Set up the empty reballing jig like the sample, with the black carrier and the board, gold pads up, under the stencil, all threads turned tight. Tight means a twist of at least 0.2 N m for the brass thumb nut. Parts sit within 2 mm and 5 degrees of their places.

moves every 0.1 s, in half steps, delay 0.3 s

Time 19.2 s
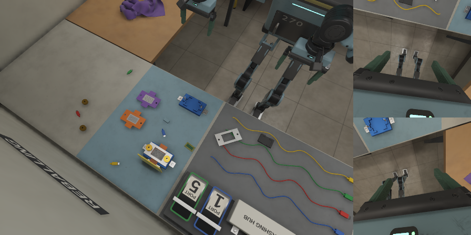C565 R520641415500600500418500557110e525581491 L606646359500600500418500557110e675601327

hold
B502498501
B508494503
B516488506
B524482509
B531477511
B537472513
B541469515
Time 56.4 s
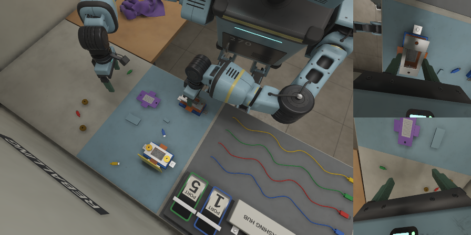C565 R435667372500600500492500400100e445612449 L519689358500600500446500416053e586630321

L500502500
L500506500
L500508500499500498500
L500508500
L501510502
L501510502
L500510500
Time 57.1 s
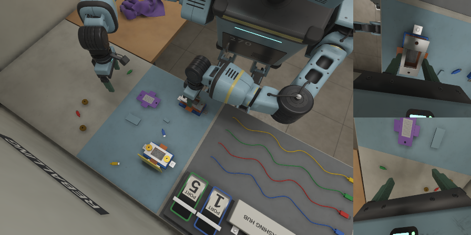C565 R435667373500600500492500400100e445612449 L518690358500600499446500416053e585631321

L499510498
L500510500
L500510500
L500508500
L500506500
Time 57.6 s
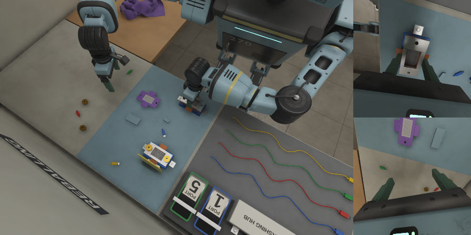C565 R435667373500600500492500400100e445612449 L518693358500600499446500416053e585633321

hold
hold
hold
L500502500500500500511
hold
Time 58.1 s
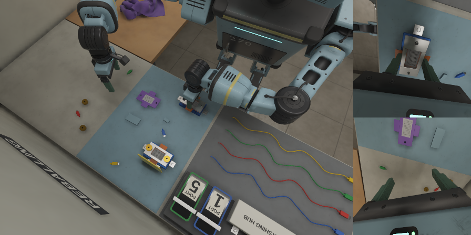C565 R435667373500600500492500400100e445612449 L518695358500600499446500416053e585633321

hold
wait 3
R491504497500500500460 L500486500
R478510496500500500460 L502470499
R458520492500500500460 L507450495
R440528488500500500460 L516436491
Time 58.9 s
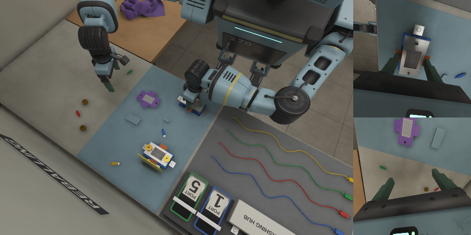C565 R435667372500600500492500400100e445612448 L519695358500600499446500416064e585633321

R427534485500500500474 L540436477
R417538482 L566446462
R412540481e498514448 L584462452
R412542481 L590478450
R415544483 L590486448
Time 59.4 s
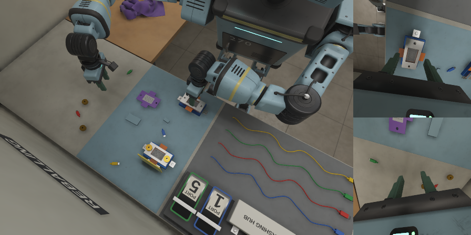C565 R420674370501600500492500400040e444612440 L525680355500600499446499416064e593625314

R423544483 L590486448
R439544486499500503500 L591486449e599490468
R459542489 L591486449e604488475
R477538494 L591484449e608492481
R491530497 L593484448e611496489
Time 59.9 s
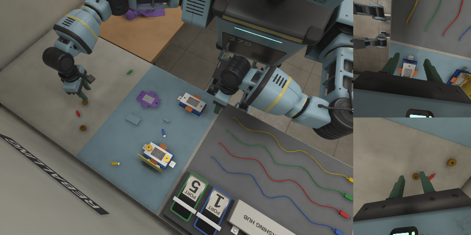C565 R398686365501600500492501400040e446619422 L550674341500600499446499416064e620623303

R497518499 L591486449e610496497
R500506500 L590486450e608496506
L584486452e601494513
L574488456
L561490465
